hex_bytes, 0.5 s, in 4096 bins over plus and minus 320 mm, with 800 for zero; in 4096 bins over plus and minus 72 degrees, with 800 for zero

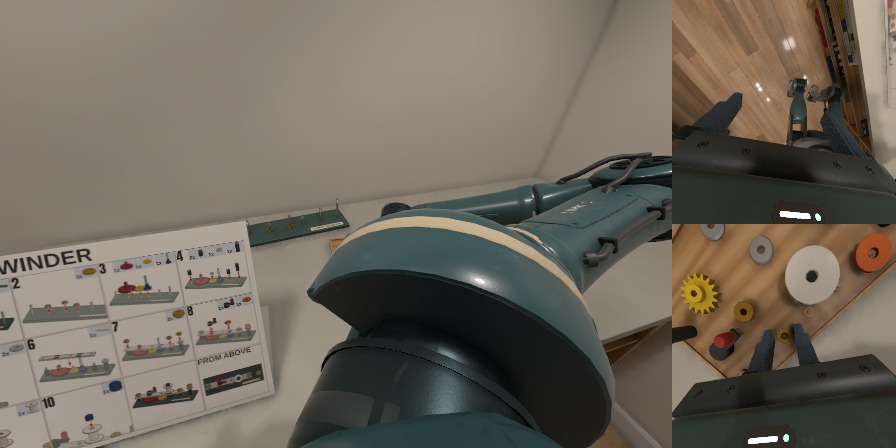R 136 461 452, 12 95 30, 92 1 -39, 28. L -374 154 -242, 0 100 0, 41 0 91, 110. Base. Head -66 34. Camera 492, 0 56 83, 100 0 0

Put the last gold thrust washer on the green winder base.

80C8007D5800800800E7B800800800800800800000800800800800800
